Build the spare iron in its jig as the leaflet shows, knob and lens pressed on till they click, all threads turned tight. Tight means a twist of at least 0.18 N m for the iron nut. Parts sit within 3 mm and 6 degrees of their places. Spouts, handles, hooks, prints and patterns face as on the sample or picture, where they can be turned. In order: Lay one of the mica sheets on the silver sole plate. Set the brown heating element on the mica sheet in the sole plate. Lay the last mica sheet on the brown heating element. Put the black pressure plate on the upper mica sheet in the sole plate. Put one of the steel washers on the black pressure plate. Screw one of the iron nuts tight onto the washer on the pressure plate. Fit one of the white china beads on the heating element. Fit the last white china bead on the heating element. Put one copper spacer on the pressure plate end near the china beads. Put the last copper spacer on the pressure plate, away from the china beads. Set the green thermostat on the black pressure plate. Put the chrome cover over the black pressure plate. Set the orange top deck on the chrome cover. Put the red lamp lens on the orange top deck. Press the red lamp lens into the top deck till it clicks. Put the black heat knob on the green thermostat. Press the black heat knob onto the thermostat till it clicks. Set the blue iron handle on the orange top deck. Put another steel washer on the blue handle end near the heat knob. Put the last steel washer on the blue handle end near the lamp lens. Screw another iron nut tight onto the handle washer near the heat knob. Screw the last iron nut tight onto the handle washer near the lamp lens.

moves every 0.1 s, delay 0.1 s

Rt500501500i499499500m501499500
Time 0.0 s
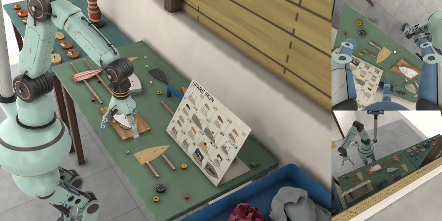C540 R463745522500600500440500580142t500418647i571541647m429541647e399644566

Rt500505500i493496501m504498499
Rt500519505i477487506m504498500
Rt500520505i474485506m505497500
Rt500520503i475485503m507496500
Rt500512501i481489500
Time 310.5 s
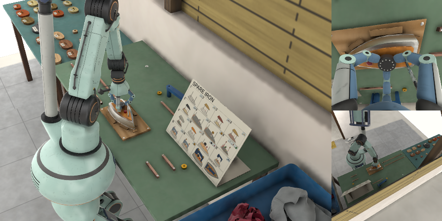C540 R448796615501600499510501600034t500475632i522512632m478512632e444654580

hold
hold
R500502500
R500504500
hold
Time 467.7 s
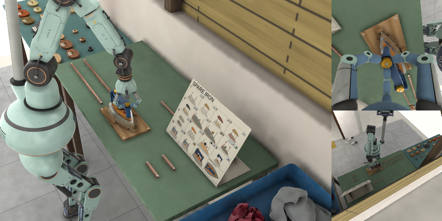C540 R458780598500600500407500538029t500478632i520511633m480512633e408647606

R500501500500523500500
R500500500500541500500t500499500i496497500m500500499
R500500500500550500500t500500499i498499499m502498499
R500500500500552500500t500503498i495497497m505495497
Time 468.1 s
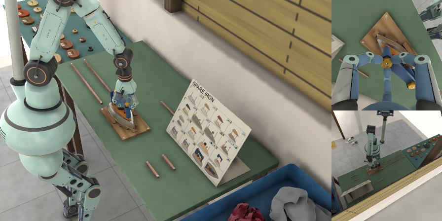C540 R457781599500600500440500580022t500481633i516508633m483511633e408647606

R501500500500551500500t500506497i492496494m509493494
R501500500500552500500t500506497i491496494m510493494
R501500499500551500500
R501500499500552500500
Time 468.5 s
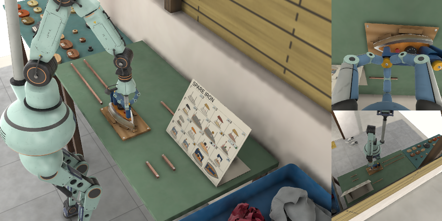C540 R457781599500600500503500600020t500483632i516508632m484511632e408647606

R501500499500552500500
R501500499500551500500i490496494
R501500499500551500500
R501500499500551500500
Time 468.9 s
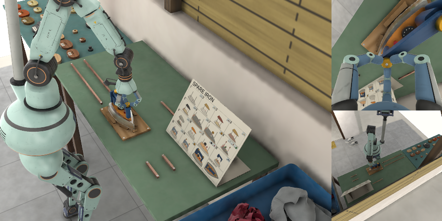C540 R458781599499600500572501569020t500483632i516508632m485511632e408647606

R501500499500551499500
R500500498500552499500
R500500498500552500500
R500500499501552500500
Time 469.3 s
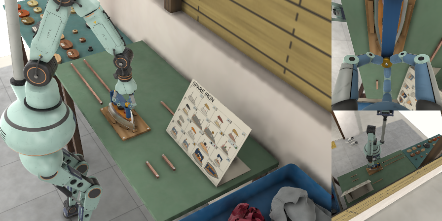C540 R458781599500600500600500499020t500482632i516507633m485511632e408647606

R500500499500552500500
R500500498500552500500
R500500499500551500500
R500500499500551500500
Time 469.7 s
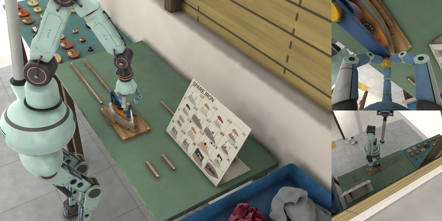C540 R458781599500600500570500429020t500482632i516507632m485510632e408648606

R499500499500552500500i490498494m507494495
R499499499500552500500
R499499499500551500500
R499500499500551500500
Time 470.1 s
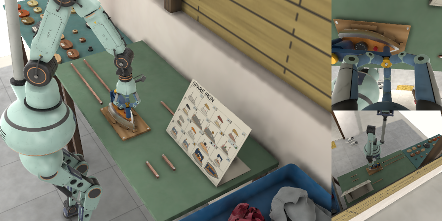C540 R458781599499600500500500400020t500482632i516507632m485510632e408648606

R499500499500552500500
R500499499500552500500
R500499500500552500500
R499500500500552499500
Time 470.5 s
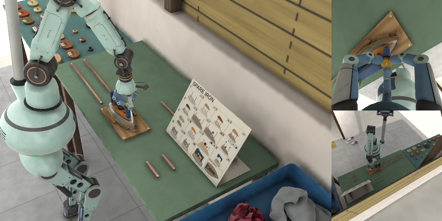C540 R458781599499600500430500429020t500482632i515507632m484510633e408648606

R499500500500552499500
R500499500500548500500
R500499500500529501500
R500499500500510500500
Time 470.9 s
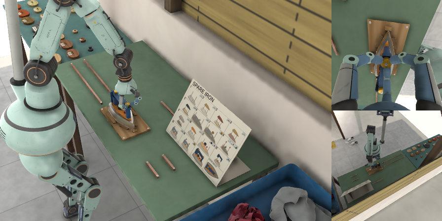C540 R458781599500600500400500493020t500482632i515507632m484510633e408647606

Rt500505497i493498496m507495495
R500499500500500500500t500504497i495499497m506496496
Rt500503498i496499498m504497497
R500499500500499500500t500501499i498500499m502499499
R500499500500494500500t500499500i501500500m499500500
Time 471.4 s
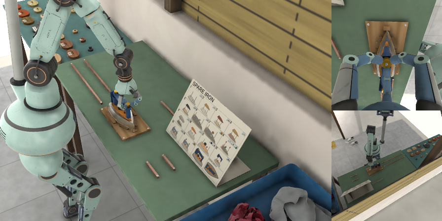C540 R458781599500600500400500496020t500482632i515508632m484511633e408647606

R500499500500476500500t500497500i502501500m498501500
R500500500500457500500t500496500i503501500m498501500
R500500500500447500500
R500500500500445500500t500499500
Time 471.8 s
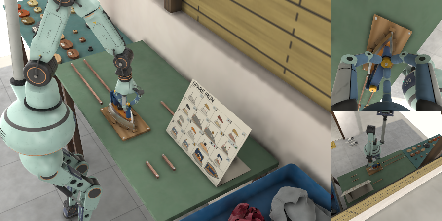C540 R458781599500600500412500453026t500478632i517509633m482512633e408647606

R500500500500446500500i502502500
R500500500500446500500
R500500500500445500500
R500500500500446500500
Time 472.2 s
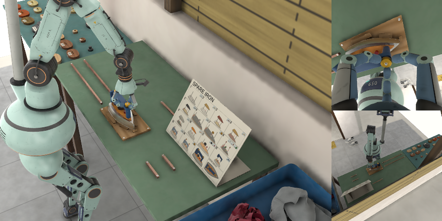C540 R458781599499600500474500403028t500478632i519510633m481512633e408647606

R500500500500445500500
R500500500500445500500
R500500500500445500500
R500500500500446500500m499499500
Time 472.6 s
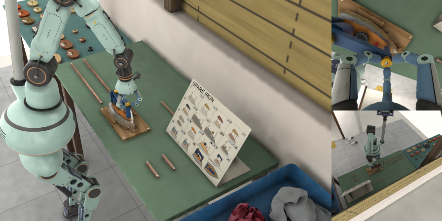C540 R458781599500600500562500422028t500478632i520511633m481512633e408647606

R500500500500446500500
R500500500500450500500
R500500500500469500500
R500500500500488500500
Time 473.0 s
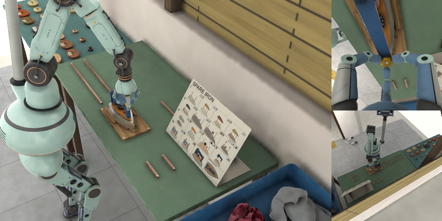C540 R458781599500600500597500475029t500478632i520511633m480511633e408647606

hold
hold
R500500500500502500500t500505501i495498500m505497500
R500501501500506500500
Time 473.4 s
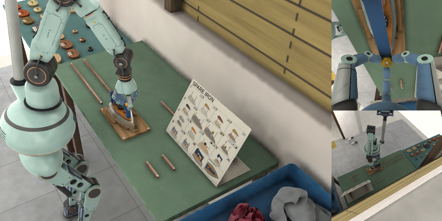C540 R458781599500600500598500480028t500478632i520511633m480511633e408647606

R500501501500521500500m505497499
R500500501500538500500t500498500i500500499
R500500500500546500500t500503497i495497496m505497496
R500501500500548500500t500507495i490494493m510494493
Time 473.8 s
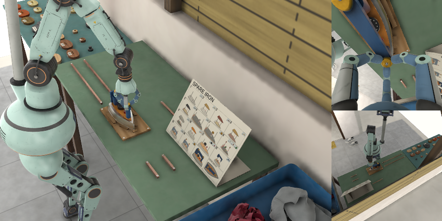C540 R458781599500600500582500443022t500480633i517510633m484509633e408647606

R500500500500547500500t500510494i487493492m513492491
R500500500500548500500i489494493
R500500500500548500500m511491492
R500499500500548500500
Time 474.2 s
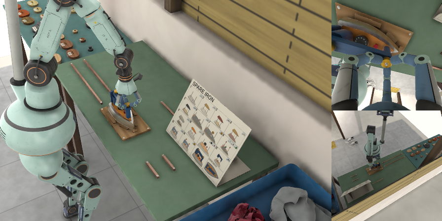C540 R458781599499600500524500403019t500482632i515508631m485509632e408648606

R500499500500547500500
R500500501500548499500
R500500501500548499500
R500499500500548500500
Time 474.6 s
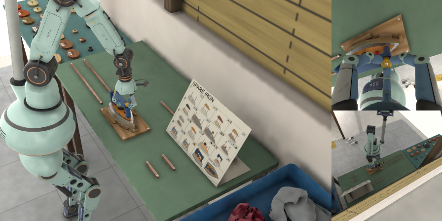C540 R458781599500600500454500411019t500482632i515508631m485509632e408648606

R500499500500547500500
R500500500500547500500
R500499500500548500500
R500499500500545500500
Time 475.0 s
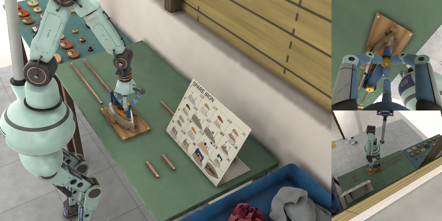C540 R458781599500600500407500463019t500482632i515508631m485509633e408647606

R500499500500528500500t500509494i490495494m511490491
R500499500500510500500
Rt500506496i494497497m507492494
hold
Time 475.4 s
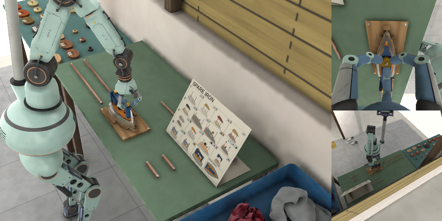C540 R458781599500600500400500497020t500481632i515508632m485509633e408647606

Rm507492494
hold
Rt500503498i497498498m504496497
Rt500501500i499500500m501500500
R500499500500499500500t500498500i502501500m498501500
Rt500496500i503502500m497502500
R500500500500486500500
R500500500500463500500
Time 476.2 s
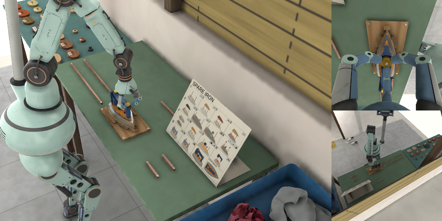C540 R458781599500600500400500495024t500479633i517510632m483510633e408647606

R500500500500447500500t500500499i501501500m498501500
R500500500500444500500t500501500i501501500
R500500500500455500500
R500500500500478500500
